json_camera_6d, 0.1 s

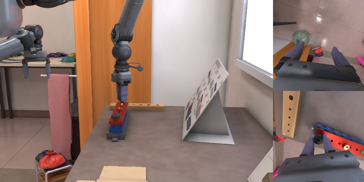R -66 29 1354, 0 97 25, 47 22 -85, 32. L -482 -73 1433, 0 97 25, -100 1 -5, 94. Base. Camera 466, 0 -97 -25
{"right": {"position": [-0.066, 0.029, 1.354], "rotation": [0.880, -0.117, 0.460, 0.474, 0.222, -0.852], "gripper": 0.032}, "left": {"position": [-0.482, -0.073, 1.433], "rotation": [0.055, 0.249, -0.967, -0.999, 0.013, -0.053], "gripper": 0.094}, "base": [0.000, 0.000, 0.000]}

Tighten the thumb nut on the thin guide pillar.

{"right": {"position": [-0.066, 0.029, 1.354], "rotation": [0.999, -0.011, 0.048, 0.049, 0.251, -0.967], "gripper": 0.001}, "left": {"position": [-0.482, -0.073, 1.433], "rotation": [0.055, 0.249, -0.967, -0.999, 0.013, -0.053], "gripper": 0.094}, "base": [0.000, 0.000, 0.000]}
